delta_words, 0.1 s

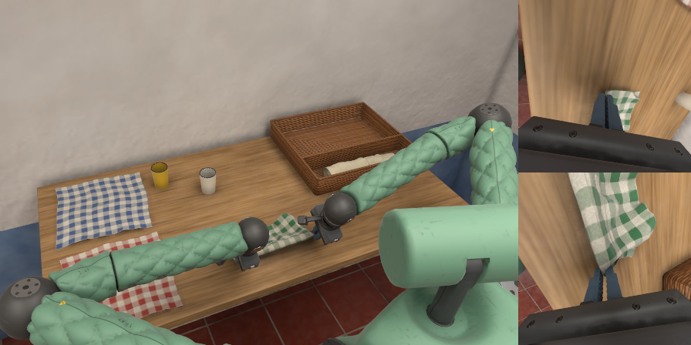R 214 983 917, -16 91 39, -35 -42 84, 8. L -24 984 816, -16 91 39, -35 -42 83, 2. Base. Camera 1019, 2 63 78, 100 -4 0

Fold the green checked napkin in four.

R left 1 open 18 L right 0 open 20 B500500500
